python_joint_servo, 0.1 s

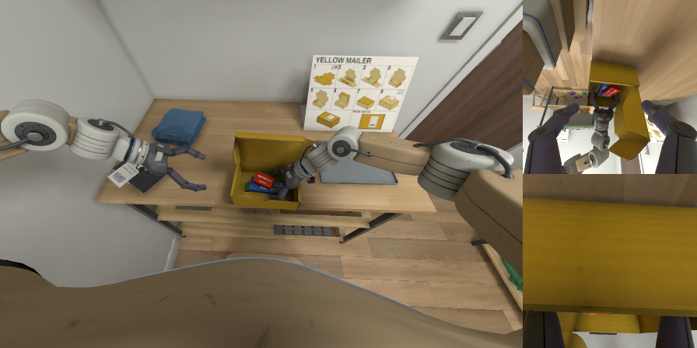R joints 67 15 -94 74 -46 1 -38, 401 -8 22, 0 55 -84, -100 -1 0, 80, tips 0 -49 146, 0 48 147. L joints 70 70 -82 122 -44 7 -25, 356 208 169, 20 -67 -71, 96 28 0, 92, tips 0 55 146, 0 -54 146. Torso joints 545. Base. Head 5 57. Camera 88 8 601, 53 4 -84, 8 -100 0
right.servo_j([1.174, 0.270, -1.646, 1.299, -0.803, 0.010, -0.662])
right.gripper.move(0.080)
right.move_thumb(0.000, -0.049, 0.146)
right.move_index(0.000, 0.048, 0.147)
left.servo_j([1.220, 1.220, -1.426, 2.123, -0.760, 0.119, -0.442])
left.gripper.move(0.092)
left.move_thumb(0.000, 0.055, 0.146)
left.move_index(0.000, -0.054, 0.146)
torso.move(0.545)
base.move(0.000, 0.000, 0.000)
head.move(0.085, 1.001)

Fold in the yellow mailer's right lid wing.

right.servo_j([1.203, 0.343, -1.608, 1.421, -0.840, -0.018, -0.596])
right.gripper.move(0.075)
right.move_thumb(0.000, -0.043, 0.146)
right.move_index(0.000, 0.043, 0.147)
left.servo_j([1.220, 1.220, -1.426, 2.123, -0.760, 0.117, -0.442])
left.move_index(0.000, -0.054, 0.147)
